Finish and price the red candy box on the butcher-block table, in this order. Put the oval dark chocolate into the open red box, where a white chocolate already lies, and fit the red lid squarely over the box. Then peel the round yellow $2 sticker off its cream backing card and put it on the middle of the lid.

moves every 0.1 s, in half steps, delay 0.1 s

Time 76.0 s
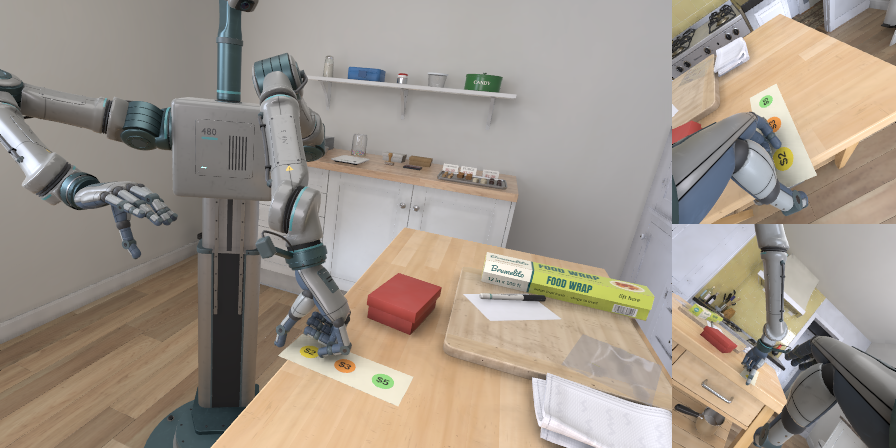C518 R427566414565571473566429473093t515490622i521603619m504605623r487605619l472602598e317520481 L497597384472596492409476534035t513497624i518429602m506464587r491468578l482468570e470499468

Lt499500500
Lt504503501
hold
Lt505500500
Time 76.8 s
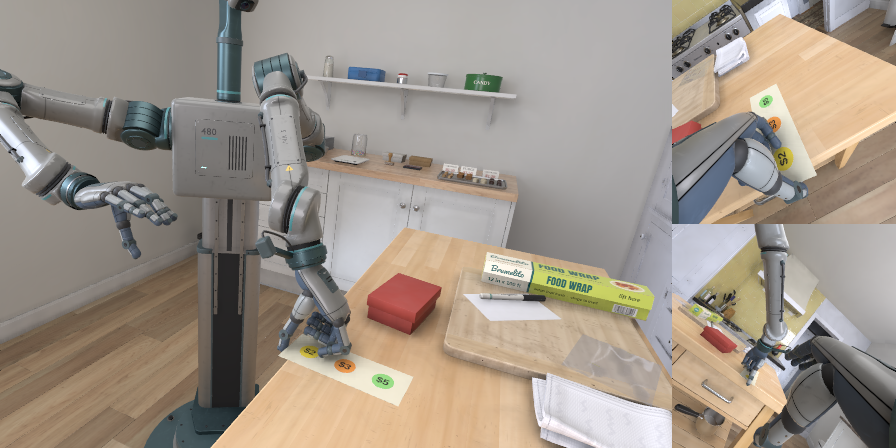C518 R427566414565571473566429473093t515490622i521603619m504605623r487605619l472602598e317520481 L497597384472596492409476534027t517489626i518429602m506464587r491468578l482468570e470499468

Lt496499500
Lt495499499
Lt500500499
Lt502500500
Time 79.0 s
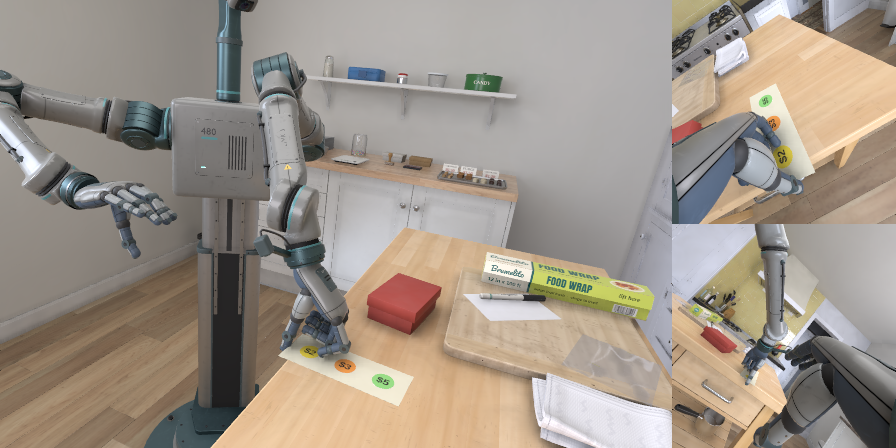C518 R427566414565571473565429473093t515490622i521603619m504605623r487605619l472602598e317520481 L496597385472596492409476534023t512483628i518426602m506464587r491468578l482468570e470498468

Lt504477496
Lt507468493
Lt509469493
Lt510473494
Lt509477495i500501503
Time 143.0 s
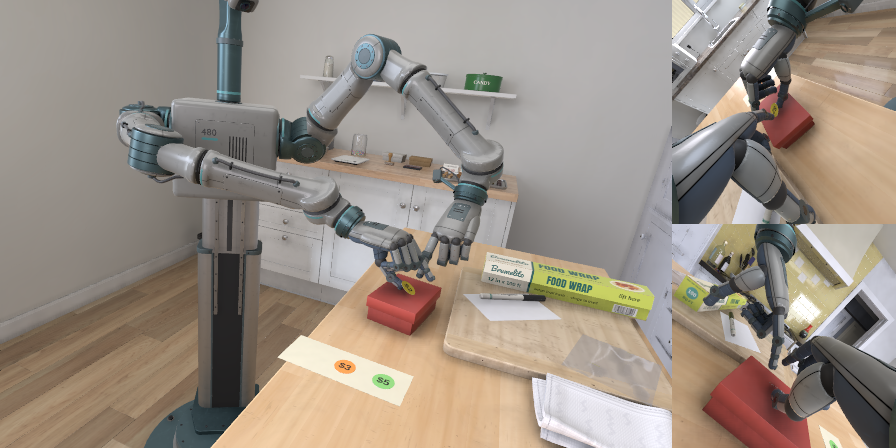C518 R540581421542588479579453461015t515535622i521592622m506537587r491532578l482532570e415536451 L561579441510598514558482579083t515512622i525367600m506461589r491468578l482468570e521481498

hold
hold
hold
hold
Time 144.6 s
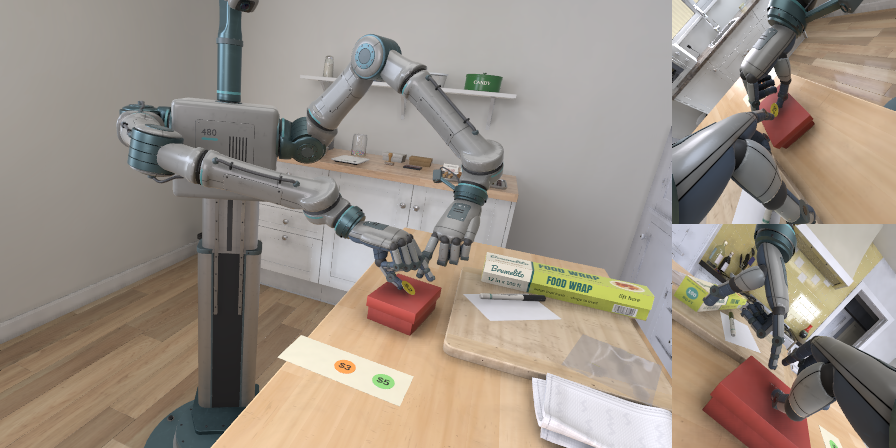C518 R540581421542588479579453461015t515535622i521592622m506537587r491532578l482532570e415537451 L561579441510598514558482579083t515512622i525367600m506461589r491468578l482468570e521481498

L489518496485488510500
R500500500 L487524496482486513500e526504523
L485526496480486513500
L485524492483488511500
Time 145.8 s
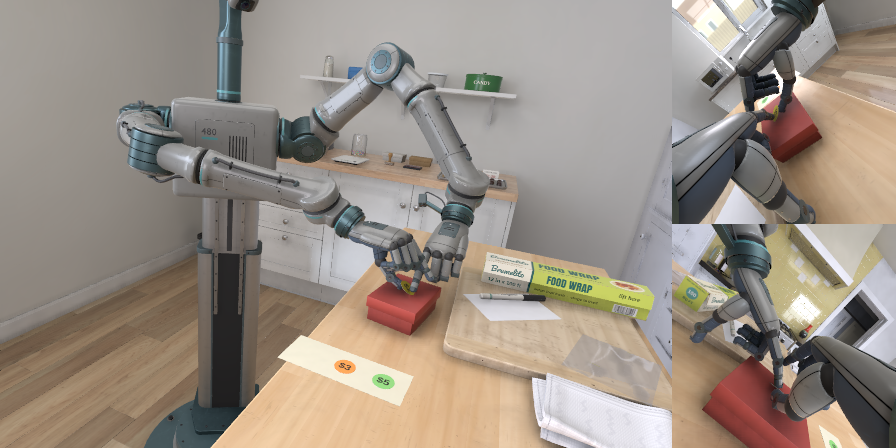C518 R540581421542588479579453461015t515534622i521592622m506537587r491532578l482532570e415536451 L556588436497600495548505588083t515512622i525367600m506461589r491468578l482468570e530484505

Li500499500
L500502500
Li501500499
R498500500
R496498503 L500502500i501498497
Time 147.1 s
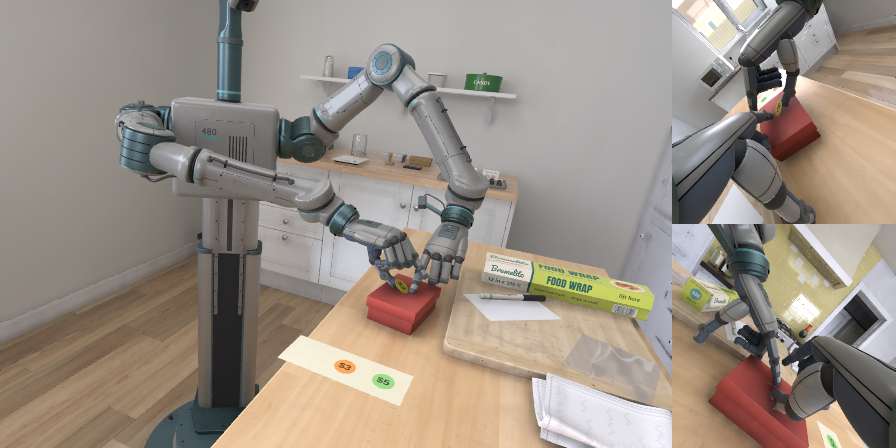C518 R537580423542588479579453461015t515534622i521592622m506537587r491532578l482532570e411536449 L556589436497600495548505588084t515512622i525366599m506461589r491468578l482468570e530485505

Li500503503
Li501503502
Li501501500
R502500500 L503498504i501499499
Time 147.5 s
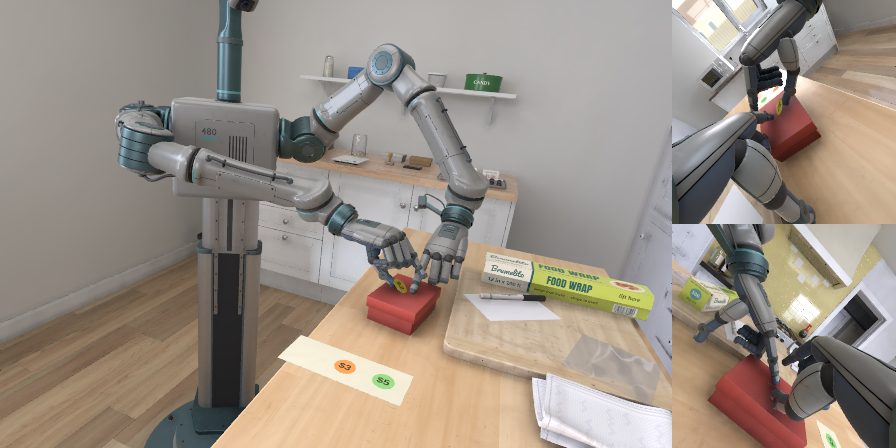C518 R536580423542588479579453461015t515534622i521592622m506537587r491532578l482532570e411536449 L556589436497600495548505588083t515512622i525367600m506461589r491468578l482468570e530485505

R504500499 L503494506i501500500
R506500499 L503490506i500500501
R508500497 L503492506
R512500496 L503496504i499500500
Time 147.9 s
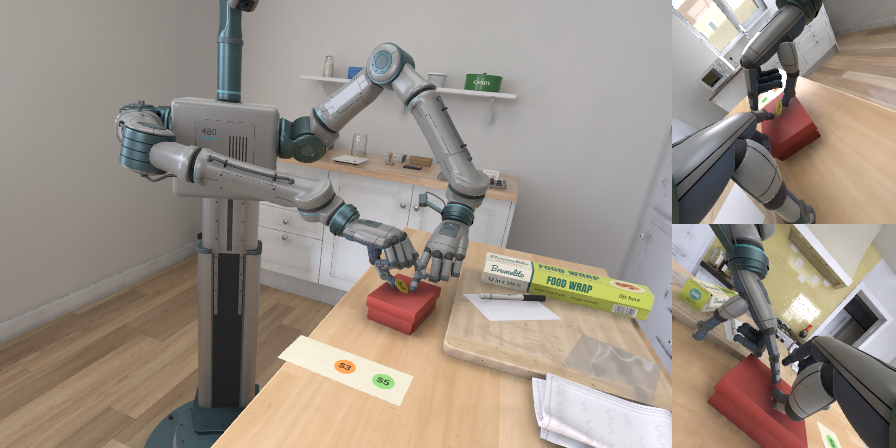C518 R537580422542588479579453461015t515534622i521592622m506537587r491532578l482532570e412536450 L556588437497600495548505588083t515512622i526367600m506461589r491468578l482468570e530484506

R514502496
R512502496
R506500497
R502500498
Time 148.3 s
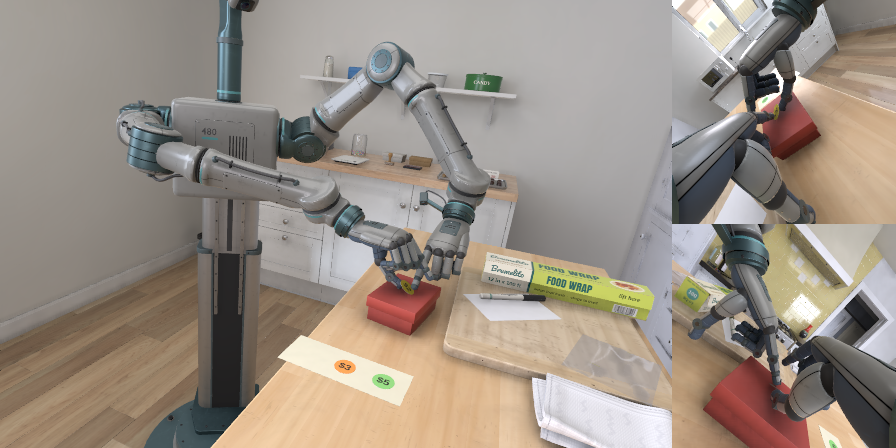C518 R540580422542588479579453461015t515534622i521592622m506537587r491532578l482532570e415536451 L556587438497600495548505588083t515512622i526367600m506461589r491468578l482468570e530484506

hold
hold
hold
hold
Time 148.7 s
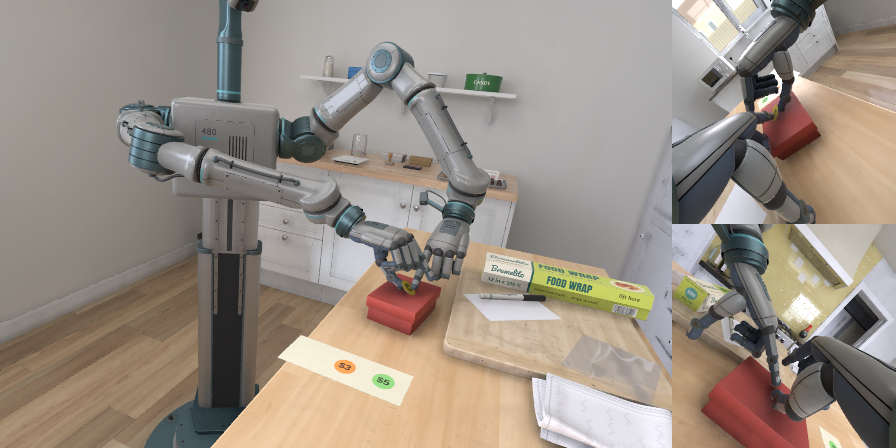C518 R540580421542588479579453461015t515534622i521592622m506537587r491532578l482532570e415536451 L556587437498600495548505588083t515512622i525367600m506461589r491468578l482468570e530484506

hold
L497500496
L497500490
L497502490
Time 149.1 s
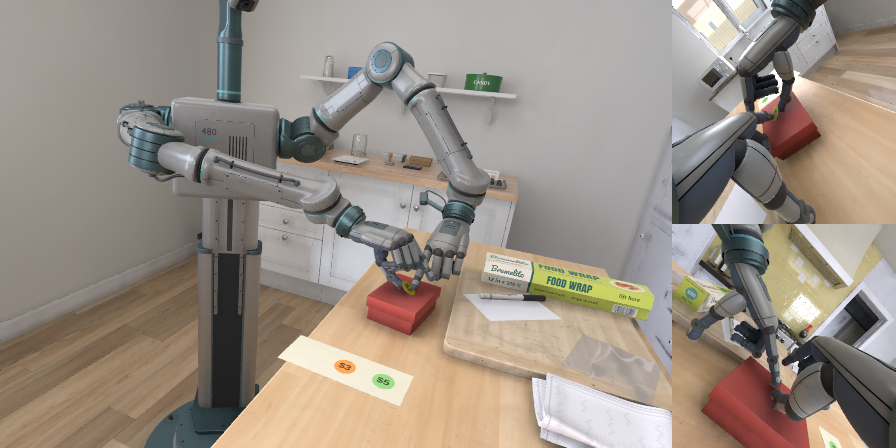C518 R540580421542588479579453461015t515534622i521592622m506537587r491532578l482532570e415536451 L556587437497600495548505588083t515512622i525367600m506461589r491468578l482468570e530484506

L497504492
L499506496
L500506498
hold
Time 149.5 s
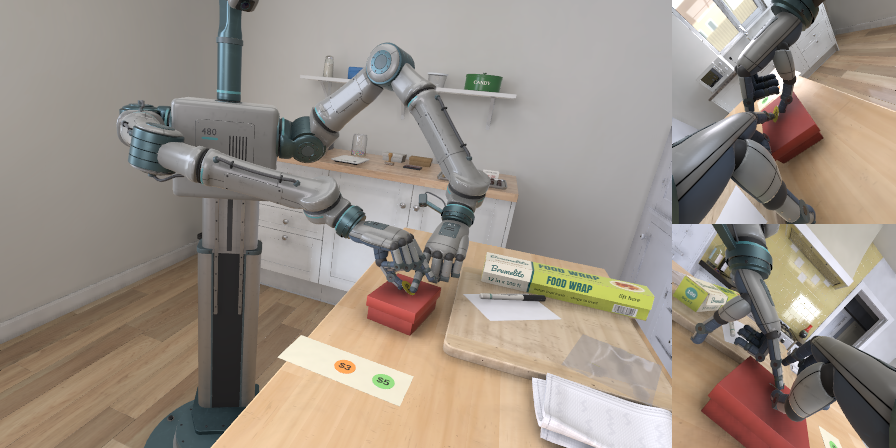C518 R540580421542588479579453461015t515534622i521592622m506537587r491532578l482532570e415536451 L556588436497600496548505588083t515512622i525367600m506461589r491468578l482468570e530484505

L500502500i500498498
Li501496496
Li501495495
Li501499499
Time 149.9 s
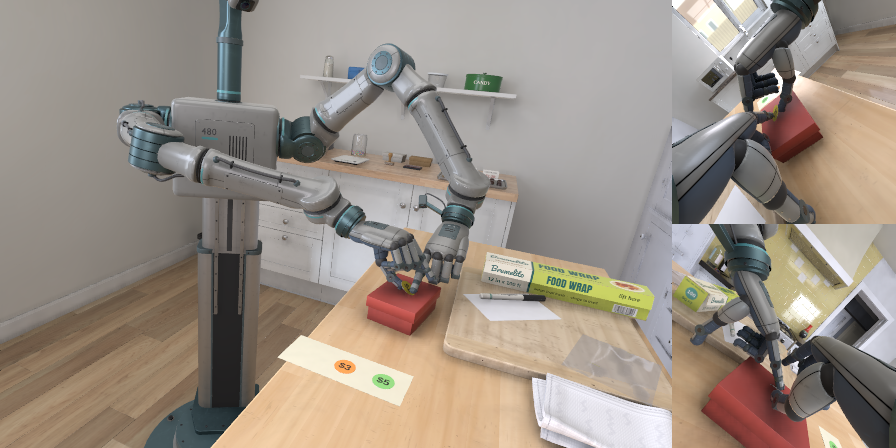C518 R540580421542588479579453461015t515534622i521592622m506537587r491532578l482532570e415536451 L556589435497600495547505588084t515512622i525364598m506461589r491468578l482468570e530485505

L500502500i500503503
Li499504505
L500504500
L500504500i499504504
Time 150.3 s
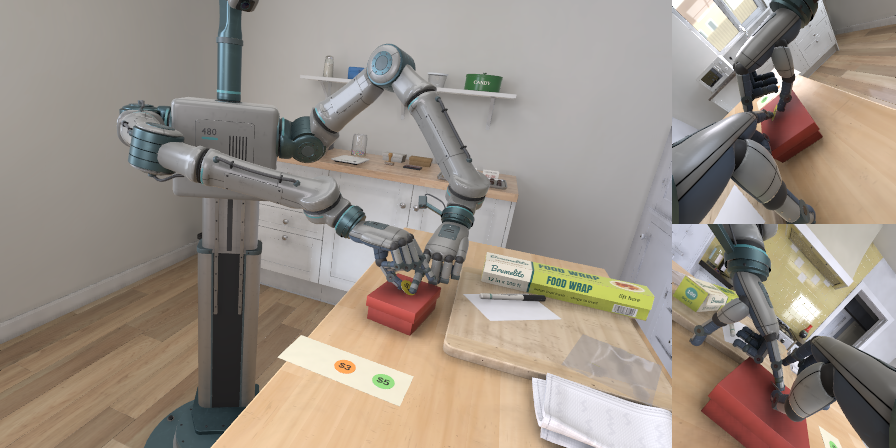C518 R540580421542588479579453461015t515534622i521592622m506537587r491532578l482532570e415536451 L556589435497600495548505588084t515512622i526365598m506461589r491468578l482468570e530485505

hold
Li501503503
hold
Li502501501
Li503501500
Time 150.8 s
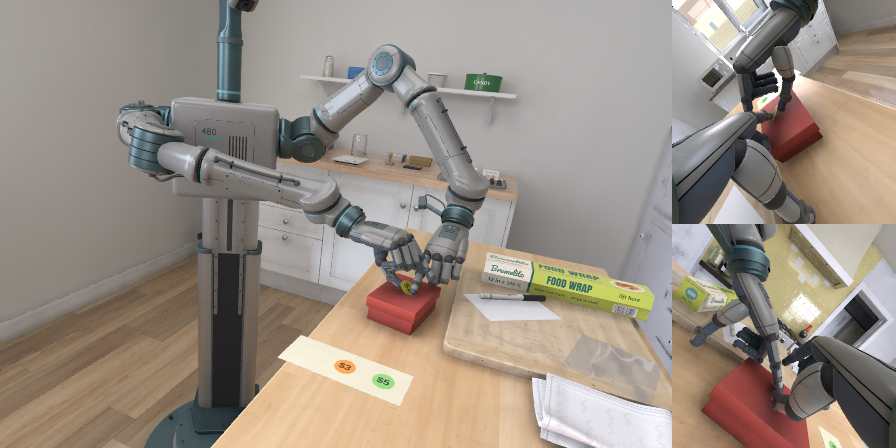C518 R540580421542588479579453461016t515533622i521592622m506537587r491532578l482532570e415536451 L556589435497600495547506588084t515512622i525365599m506461589r491468578l482468570e531485505

Li503500500
R498500502 L500504500i502502501
Li501504504
R496500501 Li499507506
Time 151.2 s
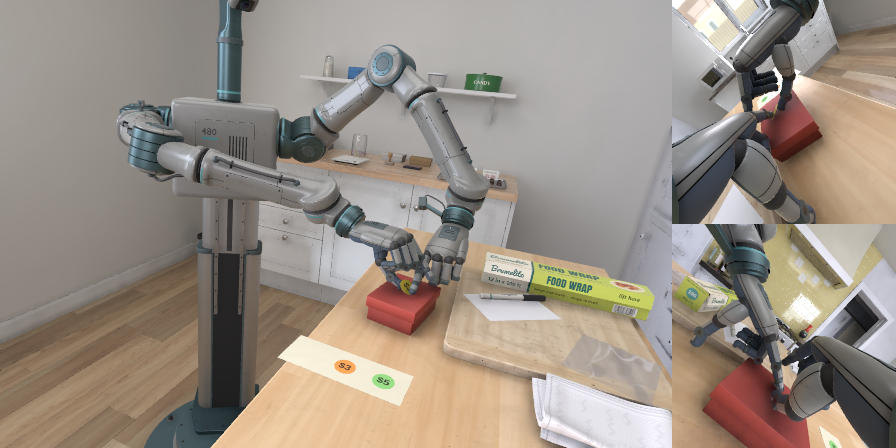C518 R540580422542588479579453461016t515533622i521592622m506537587r491532578l482532570e415536451 L556589435497600495547506588084t515512622i527364598m506461589r491468578l482468570e531485505

R494500501 L500502500i498509508
R494500501 L500504500i497508508
Li497505505
hold
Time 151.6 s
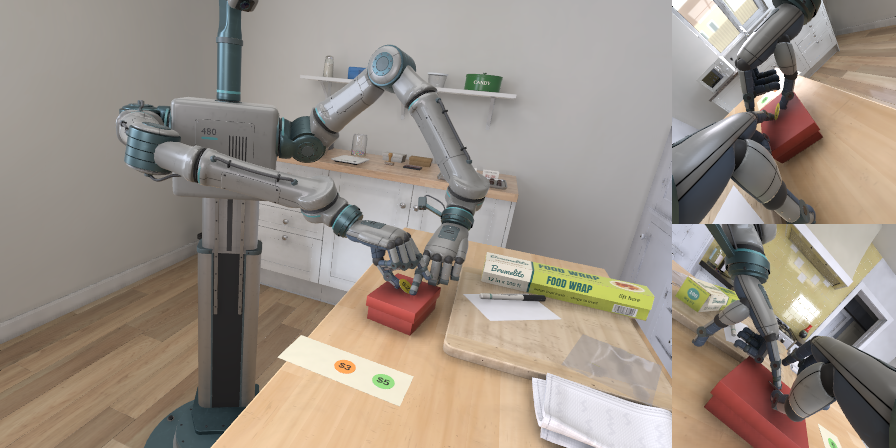C518 R539580422542588479579452461016t515533622i521592622m506537587r491532578l482532570e414536451 L555589435497600495548506588083t515512622i525368601m506461589r491468578l482468570e531485505

hold
R502500500 Li500502502
Li501498498
Li502495495
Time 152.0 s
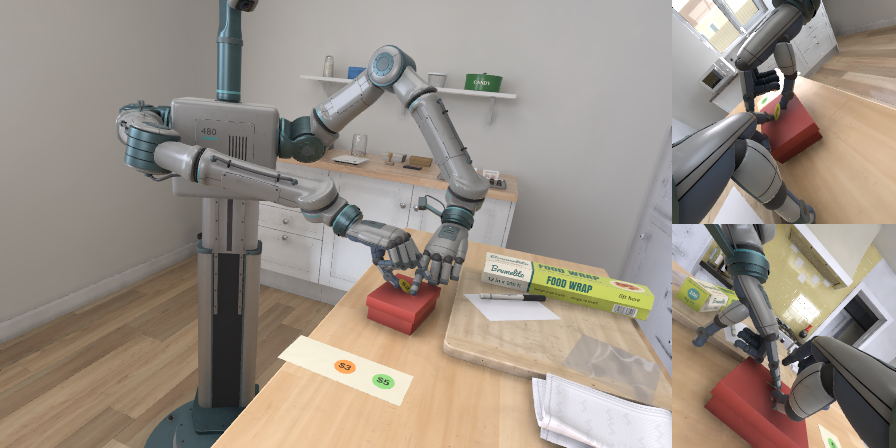C518 R539580422542588479579453461016t515533622i521592622m506537587r491532578l482532570e414536451 L555589435497600494548507588083t515512622i525368601m506461589r491468578l482468570e531485505

R502502500 Li503495495
L500502500i503496495
Li502497496
Li499502503
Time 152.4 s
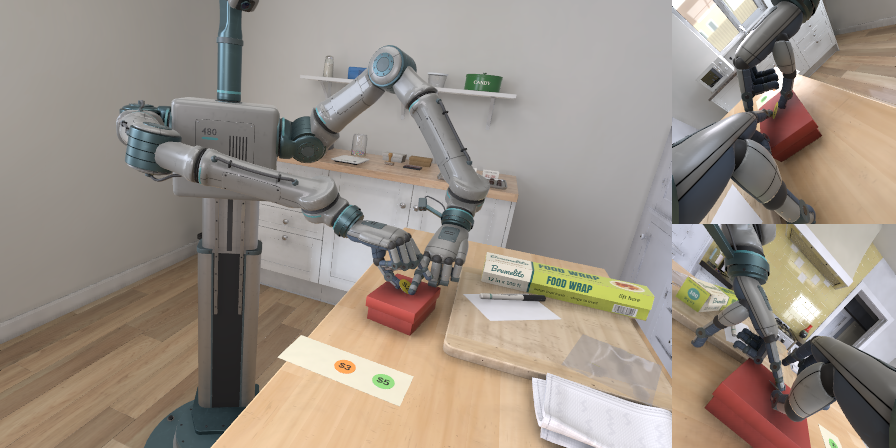C518 R539580422542588479579453461015t515534622i521592622m506537587r491532578l482532570e414536451 L556590435497600495548505588086t515512622i528362595m506461589r491468578l482468570e531485505

Li498505506
hold
Li498504504
Li497503503
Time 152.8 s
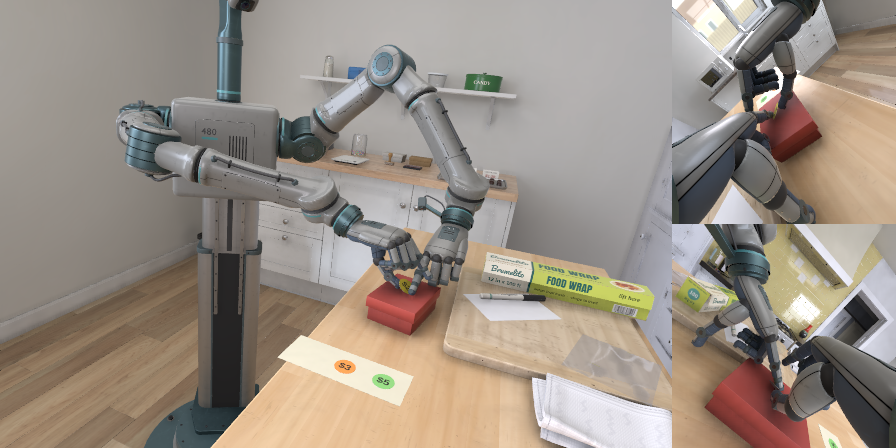C518 R539580422542588479579453461015t515534622i521592622m506537587r491532578l482532570e414536451 L555590435497600495548505588084t515512622i527364598m506461589r491468578l482468570e531485504

L502500502
R502500500 L505496505i497504504
L505492507
R504500497 L505490507i500503503
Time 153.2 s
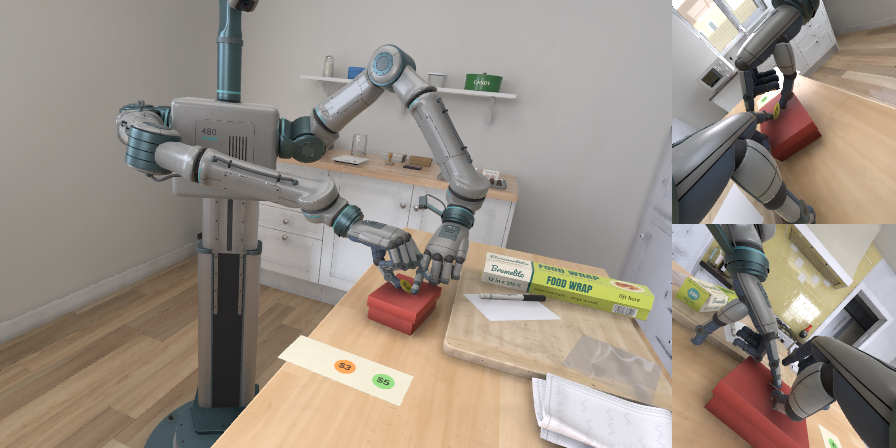C518 R539580422542588479579453461015t515534622i521592622m506537587r491532578l482532570e414536451 L556589436497600495548506588084t515512622i524366599m506461589r491468578l482468570e531485505

R503498495 L503492506i503499499
R505498495
R503500495 Li501499499
hold
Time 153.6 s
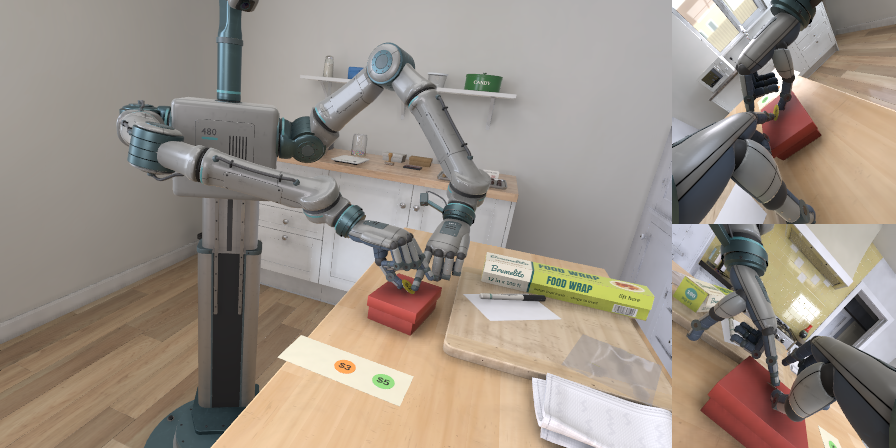C518 R540580421542588479579453461015t515534622i521592622m506537587r491532578l482532570e415535451 L557588437498600495548505588083t515512622i526367600m506461589r491468578l482468570e530484506

hold
hold
hold
hold
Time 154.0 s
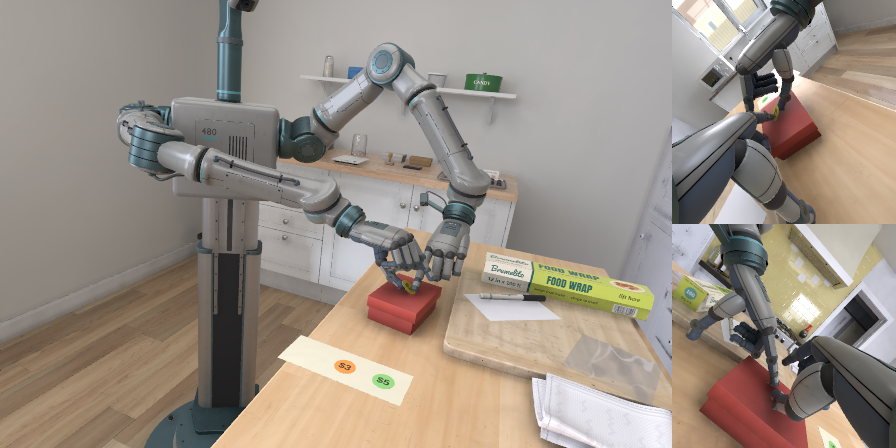C518 R540580421542588479579453461015t515534622i521592622m506537587r491532578l482532570e415535451 L557588437497600495548505588083t515512622i525367601m506461589r491468578l482468570e530484506

hold
hold
Li501494494
hold
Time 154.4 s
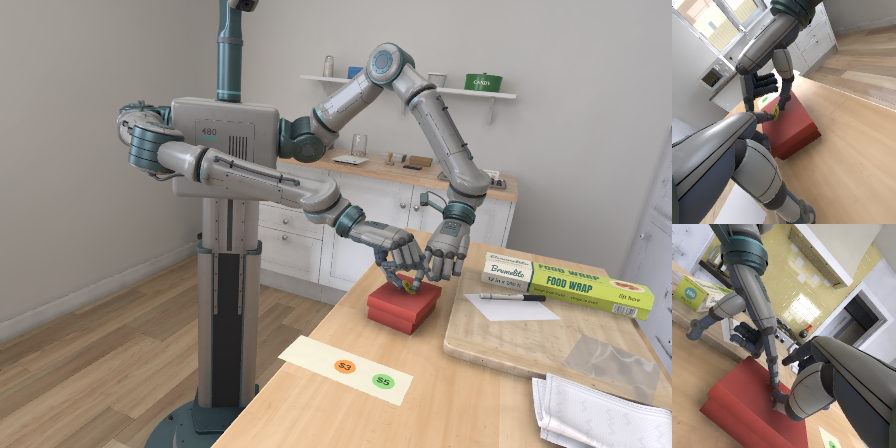C518 R540580421542588479579453461015t515534622i521592622m506537587r491532578l482532570e415535451 L557588437497600495548505588083t515512622i525367601m506461589r491468578l482468570e530484506

Li501495494
Li501497496
Li501498497
hold
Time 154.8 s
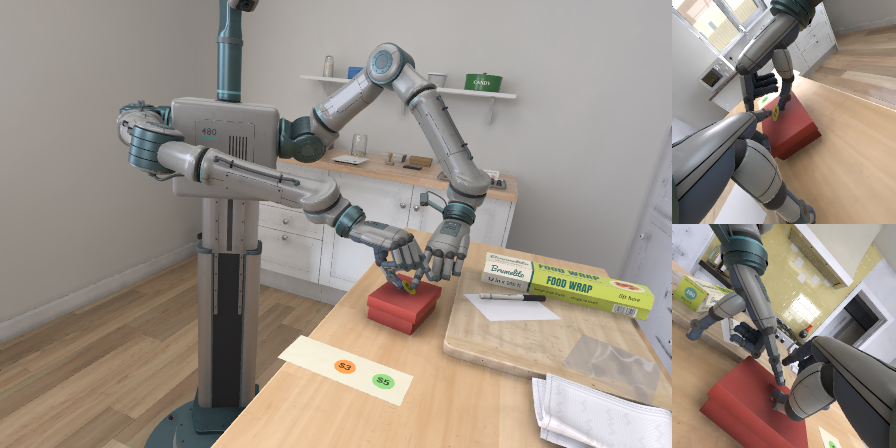C518 R540580421542588479579453461015t515534622i521592622m506537587r491532578l482532570e415535451 L557588437497600495548505588086t515512622i526361593m506461589r491468578l482468570e530484506

hold
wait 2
L504508499
L504516497
R500500500 L504514497
